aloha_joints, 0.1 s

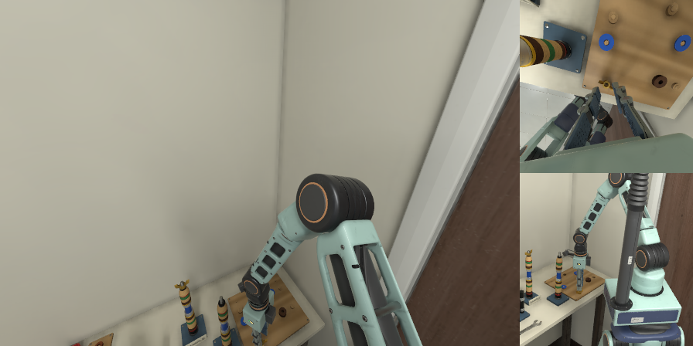R joints -18 42 22 122 -40 26 0, 346 228 55, -1 -5 -100, 96 -29 1, 29. Torso joints 394. Base. Camera 10 156 800, 90 21 -38, 22 -97 0
[-0.320, 0.733, 0.380, 2.128, -0.707, 0.449, -0.005, 0.21, 0.394, 0.000, 0.000, 0.000]

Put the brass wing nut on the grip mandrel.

[-0.283, 0.738, 0.410, 2.146, -0.780, 0.430, -0.096, 0.21, 0.394, 0.000, 0.000, 0.000]
